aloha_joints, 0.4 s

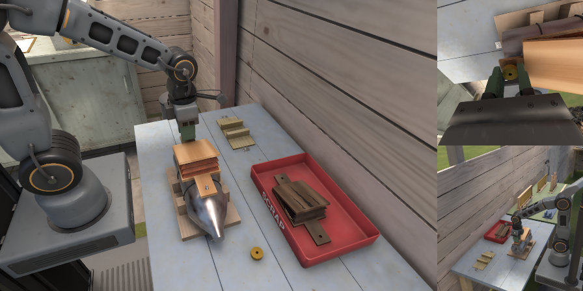R joints -9 -4 127 0 56 -171, 375 50 165, 0 0 -100, 0 -100 0, 27. Torso joints 429. Camera 290 -488 564, 24 73 -64, 95 -32 -1
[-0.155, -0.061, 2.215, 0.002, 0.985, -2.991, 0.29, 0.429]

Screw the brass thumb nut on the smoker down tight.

[-0.156, -0.061, 2.215, 0.001, 0.985, -2.849, 0.00, 0.429]
